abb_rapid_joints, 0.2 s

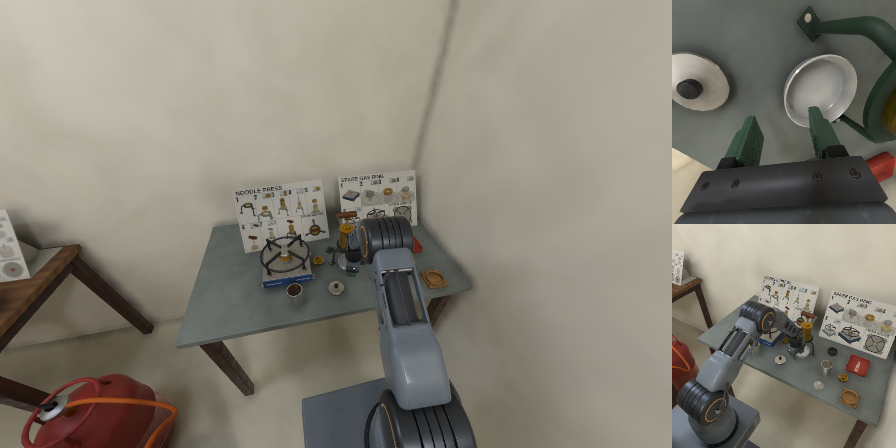R joints 5 55 86 1 26 -79, 613 -48 53, 21 -1 -98, 93 -29 21, 57. Torso joints 584. Base. Camera 24 148 803, 75 -16 -64, -21 -98 0
MoveAbsJ [5.1,55.1,86.3,0.6,26.2,-78.6], vmax, fine, tool0;
g_MoveTo 57.1;
Set_torso [584.2];
Set_base [0.0,0.0,0.0];

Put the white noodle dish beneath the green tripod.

MoveAbsJ [5.2,50.6,94.5,1.6,20.2,-56.0], vmax, fine, tool0;
g_MoveTo 94.0;
Set_base [-0.2,0.0,0.0];
